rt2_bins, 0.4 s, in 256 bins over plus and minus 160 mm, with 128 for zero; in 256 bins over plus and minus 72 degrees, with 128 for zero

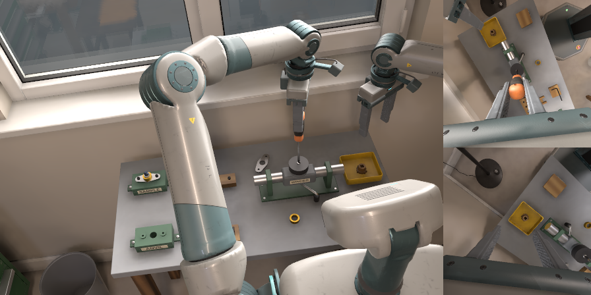R 642 -217 183, 0 0 -100, -50 87 0, 78. L 585 15 297, 0 0 -100, -95 31 0, 31. Base. Camera -235 191 1151, 67 3 -74, -8 -99 -11

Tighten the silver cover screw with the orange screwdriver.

0 128 128 128 128 128 128 101 129 126 128 128 128 48 212 128 128 128
